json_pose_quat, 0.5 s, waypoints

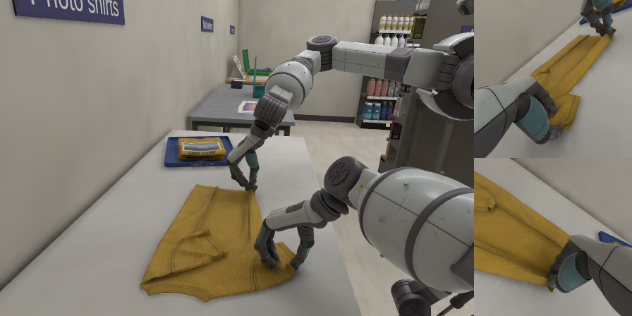R 677 -154 43, -25 1 -97, 97 -5 -25, 0, tips 20 47 154, 29 59 154, 7 60 154. L 575 180 21, 1 0 -100, -97 24 -1, 28, tips 21 -32 153, 30 -80 155, 6 -80 154. Base. Camera 643 790 494, 7 -93 -36, -100 -9 3
{"right": {"position": [0.677, -0.154, 0.043], "rotation": [0.089, -0.720, -0.683, 0.088], "gripper": 0.000, "thumb": [0.020, 0.047, 0.154], "index": [0.029, 0.059, 0.154], "middle": [0.007, 0.060, 0.154]}, "left": {"position": [0.575, 0.180, 0.021], "rotation": [0.006, -0.618, 0.786, -0.003], "gripper": 0.028, "thumb": [0.021, -0.032, 0.153], "index": [0.030, -0.080, 0.155], "middle": [0.006, -0.080, 0.154]}, "base": [0.000, 0.000, 0.000]}

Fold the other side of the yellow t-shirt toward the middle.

{"right": {"thumb": [0.025, 0.081, 0.139], "index": [0.029, 0.040, 0.145], "middle": [0.007, 0.050, 0.148]}, "left": {"position": [0.582, 0.178, 0.018], "gripper": 0.011, "thumb": [0.021, -0.040, 0.153], "index": [0.030, -0.071, 0.155], "middle": [0.006, -0.070, 0.154]}}
